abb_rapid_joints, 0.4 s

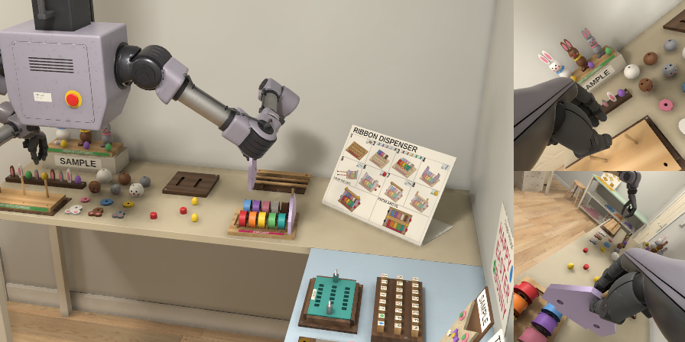R joints 7 53 100 94 -99 -81, 387 -419 1019, -1 3 -100, -12 99 3, 4, tips 14 37 124, 21 56 126, 5 56 125, -12 43 56, -28 40 50. L joints -33 25 138 9 -67 20, 312 324 975, 0 0 -100, -100 0 0, 20, tips 15 -30 125, 22 -65 126, 5 -64 125, -11 -40 67, -27 -37 59. Torso joints 577. Base. Camera -1583 -865 1849, 90 19 -40, 21 -98 0
T_ROB_R: MoveAbsJ [6.9,53.1,99.9,93.8,-99.3,-81.0], vmax, fine, tool0;
T_ROB_R: g_MoveTo 3.7;
T_ROB_R: Set_thumb [14.4,36.9,124.2];
T_ROB_R: Set_index [21.2,55.7,126.2];
T_ROB_R: Set_middle [5.0,55.5,125.0];
T_ROB_R: Set_ring [-11.7,42.5,55.7];
T_ROB_R: Set_little [-27.8,40.4,50.5];
T_ROB_L: MoveAbsJ [-33.0,25.0,138.2,9.1,-66.7,20.0], vmax, fine, tool0;
T_ROB_L: g_MoveTo 20.0;
T_ROB_L: Set_thumb [15.2,-29.5,124.6];
T_ROB_L: Set_index [22.0,-64.6,125.6];
T_ROB_L: Set_middle [5.0,-64.4,125.2];
T_ROB_L: Set_ring [-11.3,-39.9,66.5];
T_ROB_L: Set_little [-27.0,-37.4,59.4];
Set_torso [577.4];
Set_base [0.0,0.0,0.0];

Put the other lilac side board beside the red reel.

T_ROB_R: MoveAbsJ [6.3,53.4,100.2,94.0,-98.9,-80.9], vmax, fine, tool0;
T_ROB_R: g_MoveTo 0.0;
T_ROB_R: Set_thumb [19.8,69.9,107.6];
T_ROB_R: Set_index [19.2,35.6,117.0];
T_ROB_R: Set_middle [5.0,40.5,116.9];
T_ROB_R: Set_ring [-11.6,42.6,55.6];
T_ROB_R: Set_little [-27.5,40.1,50.7];
T_ROB_L: MoveAbsJ [-33.8,25.7,138.3,9.0,-66.2,20.7], vmax, fine, tool0;
T_ROB_L: g_MoveTo 20.2;
T_ROB_L: Set_thumb [15.3,-29.4,124.6];
T_ROB_L: Set_index [22.1,-64.0,125.8];
T_ROB_L: Set_middle [5.0,-64.0,125.4];
T_ROB_L: Set_ring [-11.3,-40.7,66.1];
T_ROB_L: Set_little [-26.7,-37.5,59.3];
Set_base [-14.9,6.9,-0.1];
